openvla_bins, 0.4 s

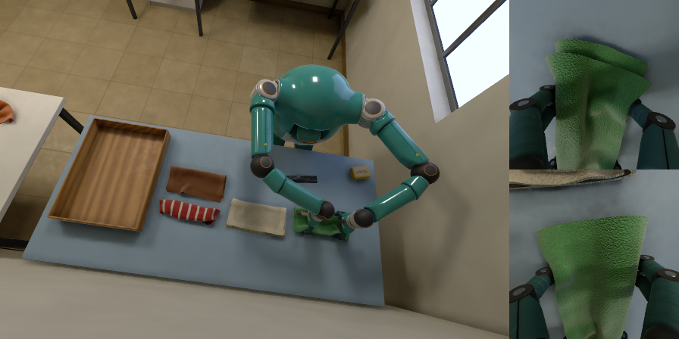R 250 245 1122, -10 37 92, 12 -92 38, 93, tips 0 -58 145, 12 53 146, -12 51 146. L 400 277 1123, -11 37 92, -13 91 -38, 72, tips 0 43 147, 12 -46 148, -12 -46 148. Base. Camera 1117, 10 -37 -92

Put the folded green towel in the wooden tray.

128 128 128 128 128 128 157 128 132 128 128 123 128 128 123 128 128 128 128 128 128 128 71 128 115 126 128 141 126 128 141 126 128 128 128
